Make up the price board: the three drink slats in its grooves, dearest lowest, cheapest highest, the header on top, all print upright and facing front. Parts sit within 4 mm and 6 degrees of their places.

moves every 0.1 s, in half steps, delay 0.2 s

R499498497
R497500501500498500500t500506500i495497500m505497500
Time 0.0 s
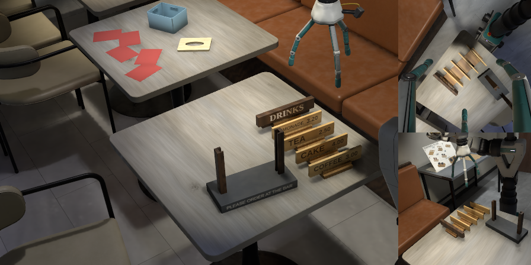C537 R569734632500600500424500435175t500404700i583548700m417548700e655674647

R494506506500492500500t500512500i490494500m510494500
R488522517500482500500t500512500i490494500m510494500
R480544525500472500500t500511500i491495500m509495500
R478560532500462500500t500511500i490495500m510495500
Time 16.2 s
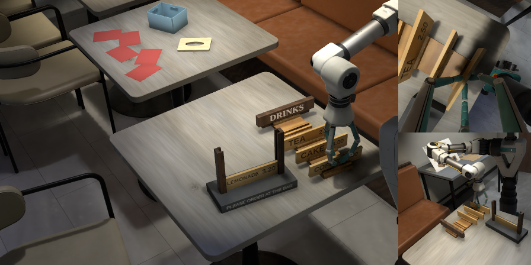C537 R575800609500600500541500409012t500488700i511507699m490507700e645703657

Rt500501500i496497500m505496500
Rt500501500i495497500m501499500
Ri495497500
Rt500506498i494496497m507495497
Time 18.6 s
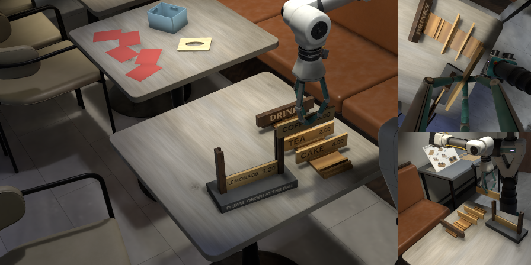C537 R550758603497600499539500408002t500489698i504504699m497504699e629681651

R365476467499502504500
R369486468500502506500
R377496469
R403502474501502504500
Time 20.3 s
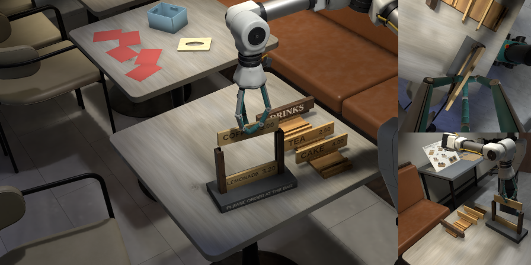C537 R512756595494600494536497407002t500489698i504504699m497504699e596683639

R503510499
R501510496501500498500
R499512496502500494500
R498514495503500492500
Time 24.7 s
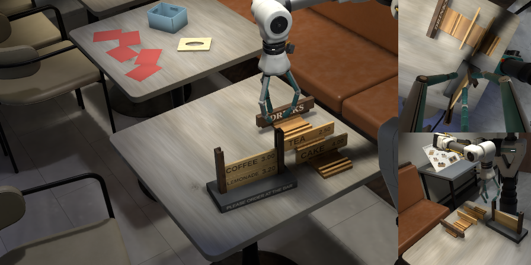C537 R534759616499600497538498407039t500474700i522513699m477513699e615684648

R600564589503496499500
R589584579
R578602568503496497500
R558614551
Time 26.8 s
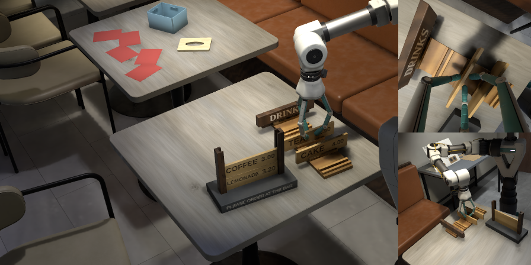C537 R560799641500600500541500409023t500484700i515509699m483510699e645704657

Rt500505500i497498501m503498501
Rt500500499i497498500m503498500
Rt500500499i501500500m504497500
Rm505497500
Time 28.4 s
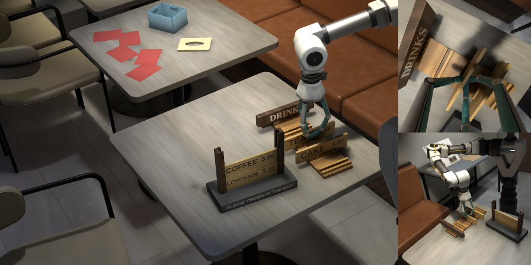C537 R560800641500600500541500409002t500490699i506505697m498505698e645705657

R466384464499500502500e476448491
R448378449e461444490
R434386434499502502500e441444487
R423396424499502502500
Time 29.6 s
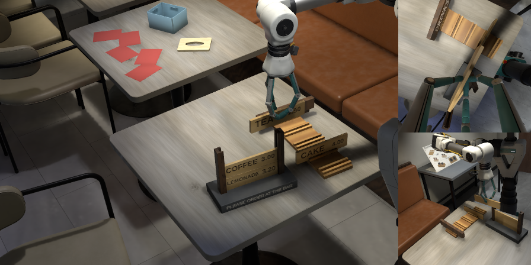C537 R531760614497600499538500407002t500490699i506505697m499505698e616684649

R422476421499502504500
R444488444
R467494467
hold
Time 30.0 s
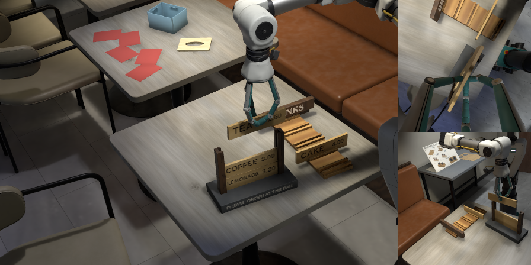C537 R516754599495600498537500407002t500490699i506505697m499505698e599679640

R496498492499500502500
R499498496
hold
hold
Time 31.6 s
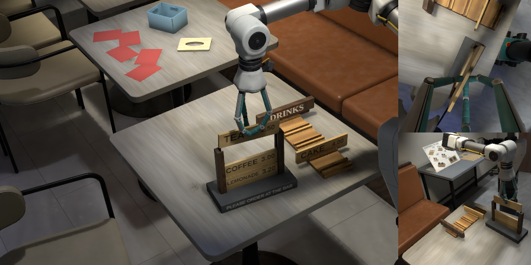C537 R512758595494600497529499404002t500490699i506505697m499505698e595681638

R498514495502500494500
R495518496503500492500i473483485m526475482
R495524496503500492500
R495534496
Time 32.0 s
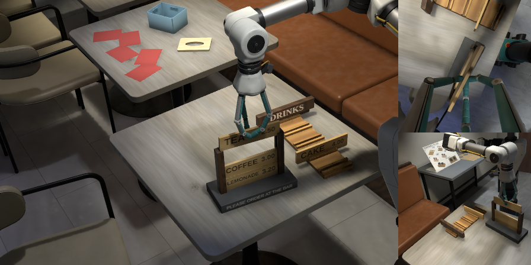C537 R512761595496600498529499404002t500490699i506505697m499505698e594682638

R498548495501500496500
R499558496
R499556497
R499544497
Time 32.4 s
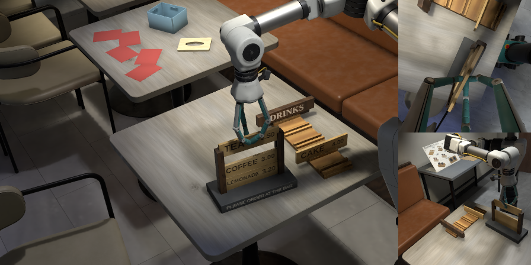C537 R512766595499600499529499404002t500490699i506504697m499505698e591684637

R501526496
R501512496502500501500
Rm525474482
hold
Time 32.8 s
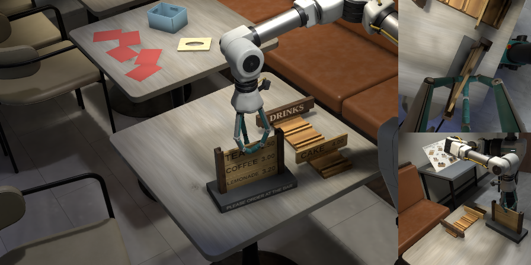C537 R512773595500600499529499404002t500490699i506504697m499505698e590688638

hold
R499498497t500514495i486491494m513487493
Rt500501500i500500501m500500501
Rt500499500i501500500m499500500
Rt500499500i501501500m499501500
Rt500499499i501500499m498500499
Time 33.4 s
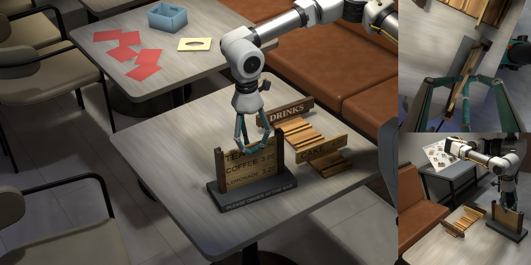C537 R512774595499600499529500404005t500488699i507505698m498506699e590688638

R501498498t500498499i502501499m498501499
Rt500491500i508504501m487505500
Rt500485501i514507502m480508501
Rt500483501i517509502m480509501
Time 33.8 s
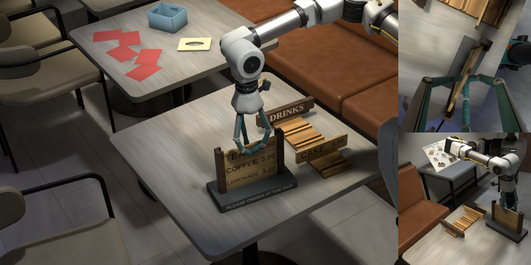C537 R512774595499600499529500404010t500486698i509507697m495507698e590688638

R499492497t500490501m488505501
R499480497t500496500
R502464505m498500500
R512444521
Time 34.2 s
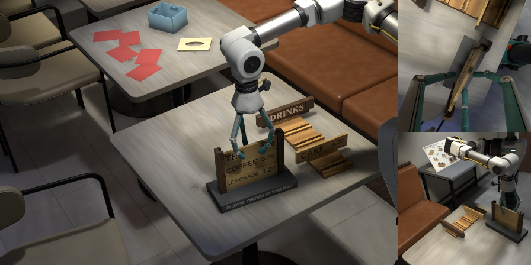C537 R512773595499600499529499404050t500468700i527516699m473516700e590688638

R524440547
R539454580500498500500
R551476607501496498500
R557498627501494498500
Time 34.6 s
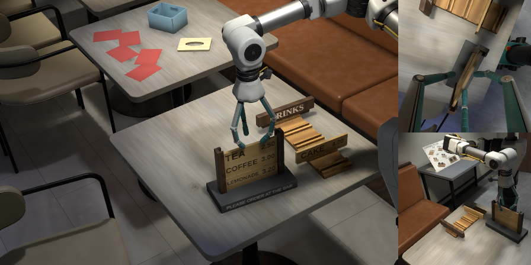C537 R514766599499600499529500404051t500468699i527516699m472516700e593685639

R561510632501494498500e588518546
R561520632501494498500e589522542
R561526632502494501500
R562530630502492501500
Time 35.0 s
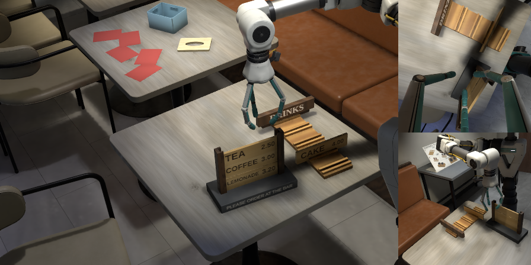C537 R522765619500600499532499405051t500468699i527516699m472516699e606686646

R562536630503492499500
R560540628501492498500
R558544627501492498500
R559550625502492501500
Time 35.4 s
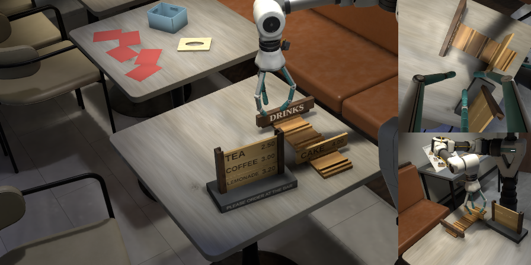C537 R532770640499600499535500407051t500468699i527516699m472516699e619690652

R556556622
R553562613502494501500e544538514
R544564597
R531558568503496499500
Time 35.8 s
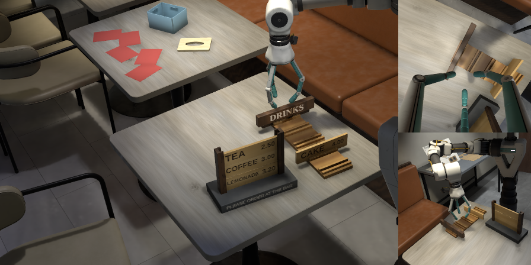C537 R541778660499600499539499408051t500468699i527516699m472516699e629697655

R520546539
R509526516
hold
hold
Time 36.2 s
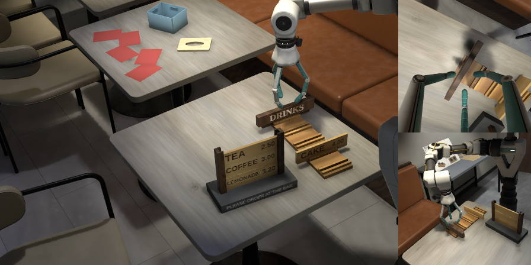C537 R546788671500600500541500409051t500468699i528516699m472516699e633702656

R501500498
hold
hold
R499506497t500504500i496498500m504498500
R499516497t500505500i496497500
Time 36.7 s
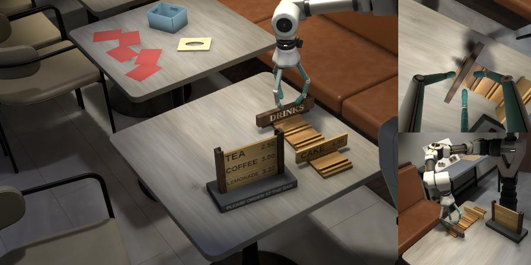C537 R546789672500600500541500409051t500468699i528516699m472516699e633702657

R499532497t500505500i496497500m504497500
R501544498t500505500i496497500m504497500
R501544498t500505500i496498500m504497500
R501538498t500505500i496498500m504498500
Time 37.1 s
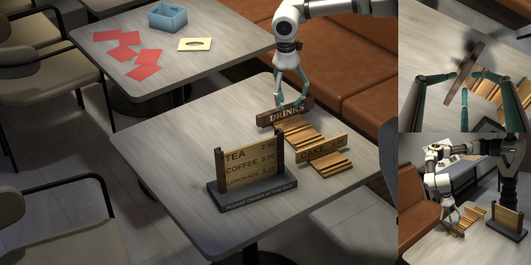C537 R546792672500600500541500409041t500473699i523513699m477513699e633703657

Rt500505500i496498500m504498500
R499510497t500505500i496498500m504498500
Rt500505500i496498500m504498500
Rt500499500i496498500m504498500
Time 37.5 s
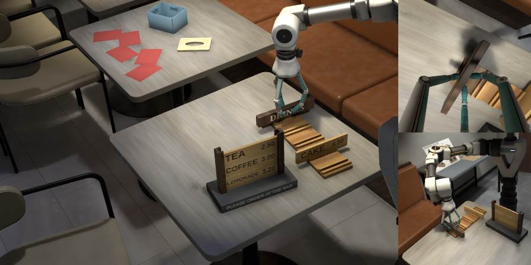C537 R546798672500600500541500409029t500480699i518510699m482510699e632707657

Rt500499500i496497500m504497500
Ri501500500m504497500
Rm504497500
Rm505497500
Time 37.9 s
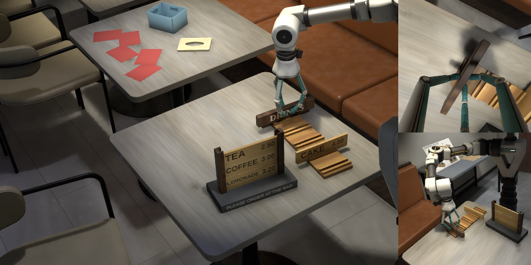C537 R546798672500600500541500409023t500479700i514508700m486508700e632707657

Rm505497500
Rm505496499
Rm506495499
Rm506495499
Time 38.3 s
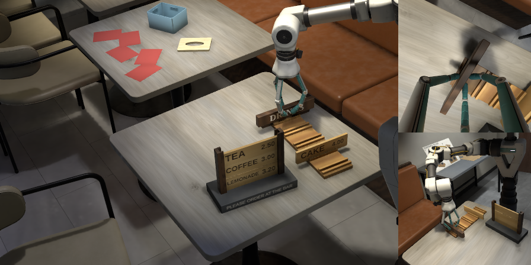C537 R546798672500600500541500409022t500479700i516510700m490507700e632707657

hold
Rt500503499i498499499m503497498
Rt500513496i486492495m514490493
Rt500523492i474485489m526483486
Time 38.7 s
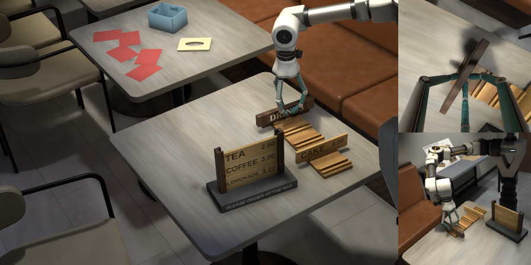C537 R546798672500600500541500409020t500478700i516510700m493506701e632707657

Rt500529489i470482485m532478481
Rt500529489i477484488m528478482
R501494496t500529489i478484488m528477482
R501482496i478483488
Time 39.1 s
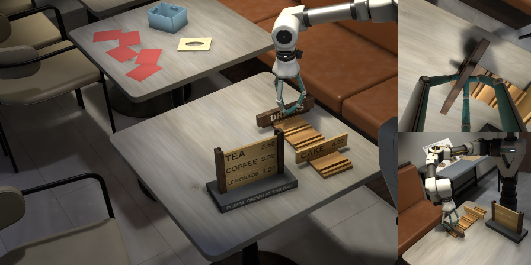C537 R546798672500600500541500409010t500481699i507506696m499506698e632707657

R499464496
R497434490
R493404483m527476482
R485384465
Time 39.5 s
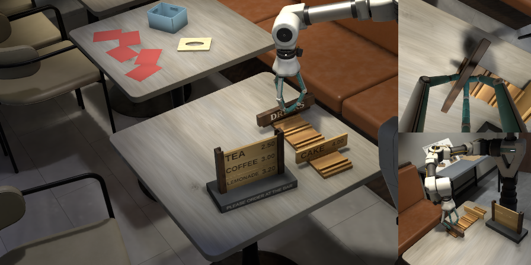C537 R546796672500600500541500409010t500481699i507506696m499506698e633706657

R477376445499500502500i474485486m524475483e489442490
R468384423
R463392408499502502500
R457406395497502501500
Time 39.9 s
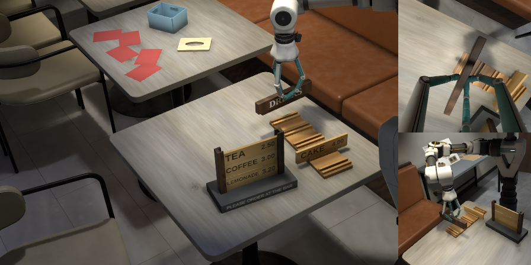C537 R544779667499600500541500409010t500481699i507505696m500506698e633699656

R454416386497502501500
R450428380497502501500i475484487m523474483
R449438375499502502500
R446446372499504504500
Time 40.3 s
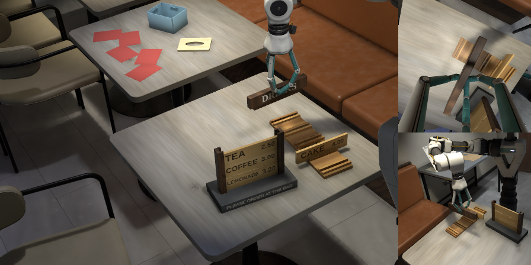C537 R537764651498600499540500408010t500481699i507505696m500506698e628691654

R447452368e443466475
R445458368497504503500m523473483e436468471
R446462366
R444470365499502504500
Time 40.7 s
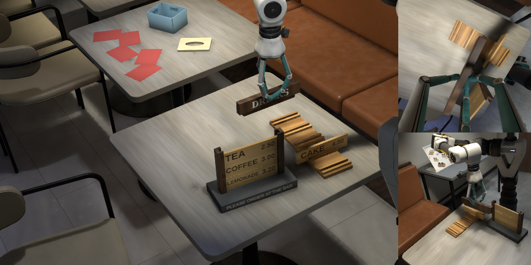C537 R529756631497600499538500408010t500481699i507505696m500505698e619685650

R444476365499502504500m522472483
R447480368
R451486376
R461494401
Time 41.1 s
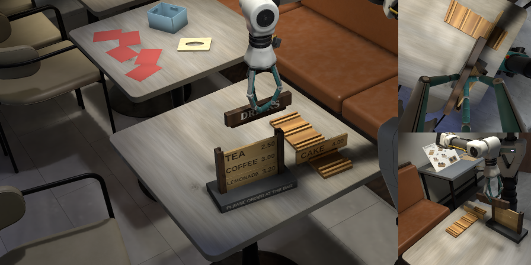C537 R520752611495600498537500407009t500481699i507505696m500505698e608680644

R471500428497502501500
R483500458m521471483
hold
R498498493499500502500
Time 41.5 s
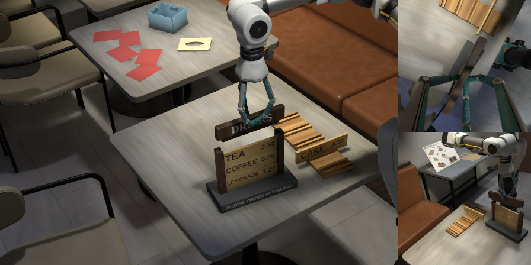C537 R513751596495600498536500407009t500481699i507505696m500505698e597678638

hold
hold
hold
R499504496500508500500
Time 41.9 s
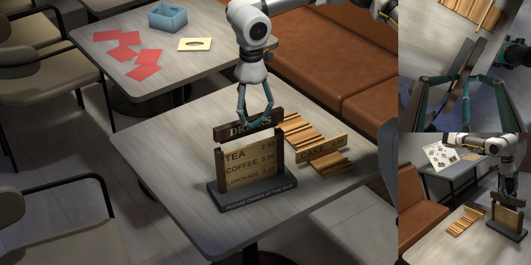C537 R513751594494600497536500407009t500480699i507505696m499505698e596678637

R498510495499514502500t501529489m521470483
R498514495499514502500
R497514497
R499512497
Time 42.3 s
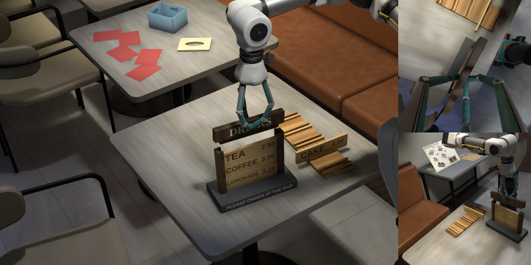C537 R513752594494600497532500405009t500480699i507505696m499505698e596678637

R501512498502502501500t501530489m520470484
R501512496
R503510497
R503510499
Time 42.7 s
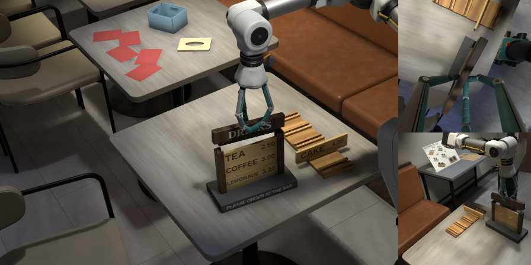C537 R512755594493600498530500405009t500480699i506505696m499505698e596679638

R503508499501500498500
R501510498
R499510496502500494500
R498514495503500492500
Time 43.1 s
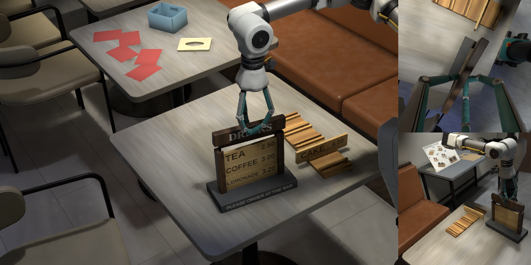C537 R513757594493600498530500404009t500480699i506505696m498504699e596680638

R495516496504500489500
R495514496
hold
Rt501530488m519469483
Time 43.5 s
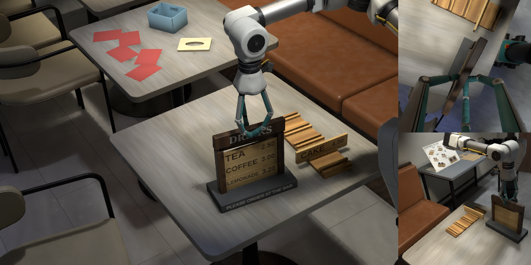C537 R513759594497600499530500405009t500480699i506504696m499505699e594680637

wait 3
Rt501523492i482489491m518482489
R499496497t500508498i494496498m505492497
Rt500499500i501500500m499500500
Rt500499500i501500500m499500500
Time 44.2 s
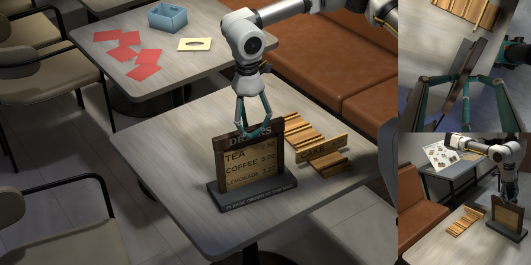C537 R512760594499600500530500405009t500480699i506505696m499505699e592681636

Rt500499500i501500500m498500500
R499496497t500499500i501501500m498500500
R501486498t500495500i506503501m493503500
R501472498t500487500i515508502m480508500e502486494
R506448500t500484500i519510502m473512500e513472494
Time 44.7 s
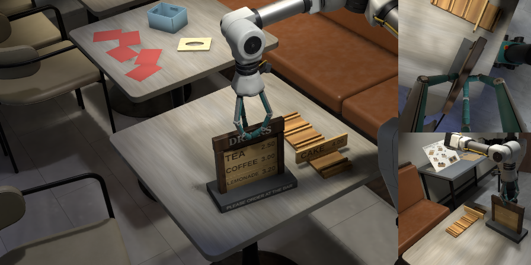C537 R512759594499600500530500405015t500476699i509506697m496507699e592680636

R517426506t500483500i519510501m476511500e525462496
R541418523t500484500i517509500m482509500e551464512
R566422541t500484500i516509500m486508500e575470527
R588436557t500491500e594482540
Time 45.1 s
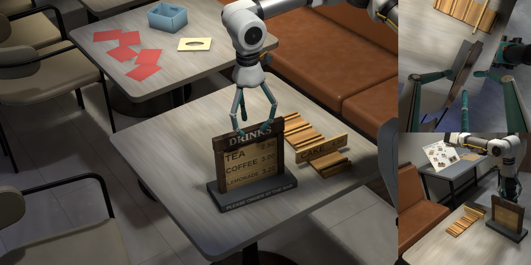C537 R514751595499600500530500405065t500456699i531518699m467519699e593677635

R600448566t500497500m495503500
R607460568t500502500
R609468569t500504500
R606476566
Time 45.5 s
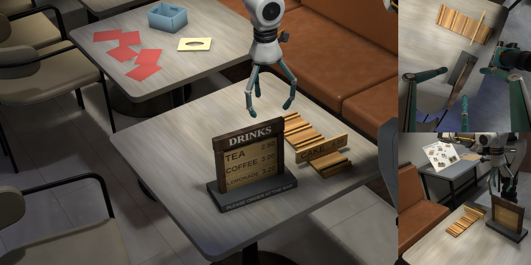C537 R527741604498600500530500405092t500445699i543525699m456525699e607672640

R597480560
R579486547
R556492535
R532496518
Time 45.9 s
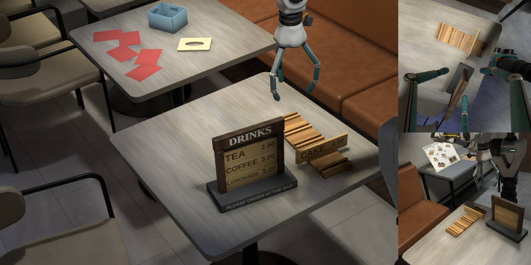C537 R543738615498600500530500405089t500448699i544525699m456526699e625673646

hold
hold
hold
hold
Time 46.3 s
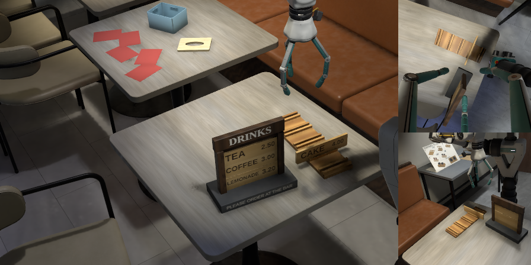C537 R549737618498600500530500405089t500448699i544525699m456526699e633675648

hold
hold
hold
hold
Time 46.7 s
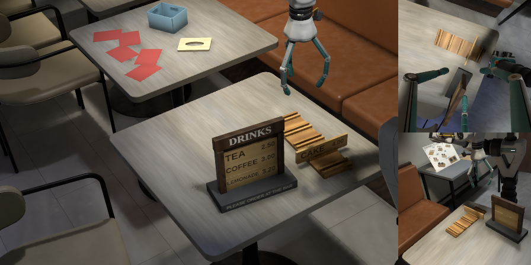C537 R549737618499600500530500405089t500448699i544525699m456526699e633675648

hold
hold
hold
hold
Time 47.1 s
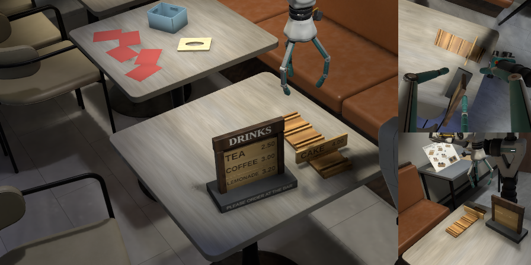C537 R549737618499600500530500405089t500448699i544525699m456526699e633675648

done
